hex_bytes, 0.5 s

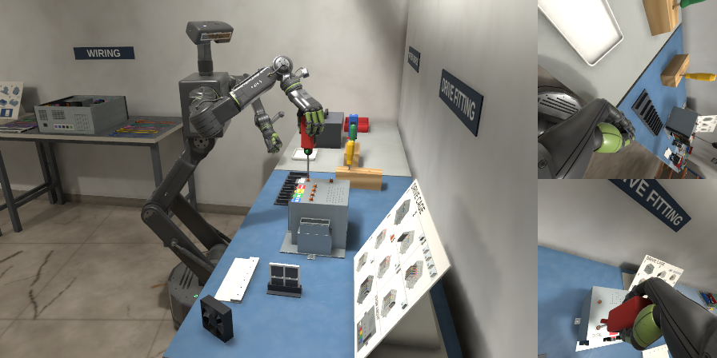R 128 346 1298, 1 100 2, 75 1 -66, 35, tips 4 19 123, 21 66 124, 6 72 125, -12 64 121, -28 65 109. L 16 564 1873, -6 -4 -100, -53 -84 7, 0, tips 15 -44 124, 21 -54 126, 4 -51 125, -13 -51 121, -28 -53 109. Base. Camera 676, -1 37 93, 100 3 0

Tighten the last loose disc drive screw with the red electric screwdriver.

8027FD7BF7F88085FCC8B8137FF8018008008008008008008008008008008008007FE803806800800800FFF800800800800800800800800800800800800800800800800800800
